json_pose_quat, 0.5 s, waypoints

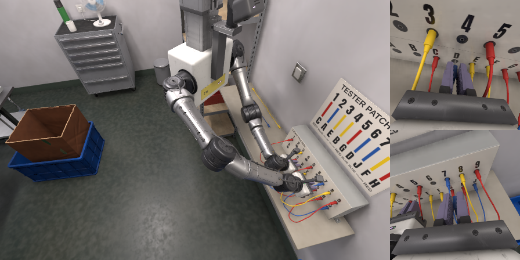R 733 -78 181, 58 67 -47, 75 -66 -1, 11. L 640 54 90, 49 74 -46, 84 -55 0, 11. Base. Camera 590 -665 1004, -45 45 -77, 73 68 -3
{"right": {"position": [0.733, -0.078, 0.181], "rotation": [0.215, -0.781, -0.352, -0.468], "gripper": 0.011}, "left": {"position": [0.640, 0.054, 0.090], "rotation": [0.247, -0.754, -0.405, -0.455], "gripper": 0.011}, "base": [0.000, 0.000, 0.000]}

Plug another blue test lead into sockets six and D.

{"right": {"position": [0.754, -0.062, 0.177], "rotation": [0.238, -0.760, -0.396, -0.456], "gripper": 0.000}, "left": {"position": [0.641, 0.055, 0.067], "rotation": [0.245, -0.756, -0.405, -0.453], "gripper": 0.000}}
